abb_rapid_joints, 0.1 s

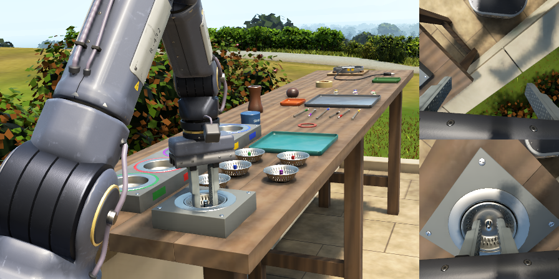R joints 29 19 -8 100 -18 50 -26, 372 -470 857, 0 0 -100, 0 100 0, 22. L joints -41 37 1 62 -16 95 42, 444 -41 1106, 0 0 -100, 0 100 0, 110. Torso joints 452. Camera -523 -188 1191, 92 -31 -23, -33 -94 -6
T_ROB_R: MoveAbsJ [29.4,19.4,-8.0,100.3,-17.8,49.6,-26.3], vmax, fine, tool0;
T_ROB_R: g_MoveTo 22.5;
T_ROB_L: MoveAbsJ [-40.7,36.8,1.5,61.7,-15.7,95.1,42.5], vmax, fine, tool0;
T_ROB_L: g_MoveTo 110.0;
Set_torso [451.8];

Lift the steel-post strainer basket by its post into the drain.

T_ROB_R: MoveAbsJ [28.3,16.4,-7.7,98.8,-17.6,54.3,-26.5], vmax, fine, tool0;
